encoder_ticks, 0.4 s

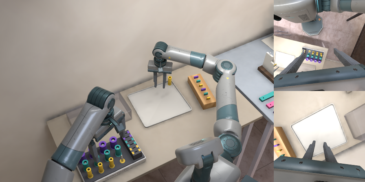R joints 100 61 -93 84 -85 96 -97, 623 -497 128, 0 1 -100, 87 50 0, 36. L joints 145 32 -88 102 144 -108 80, 369 132 488, 0 0 -100, 0 100 0, 128. Torso joints 613. Base. Camera -198 573 1550, 46 -49 -74, -76 -65 -4
3187,2746,993,3009,1078,3146,947,36,3693,2411,1051,3203,3682,823,2956,128,613,0,0,2048

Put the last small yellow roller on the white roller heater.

3182,2738,971,2790,1054,3131,735,36,3693,2411,1051,3203,3682,822,2956,128,613,0,0,2048
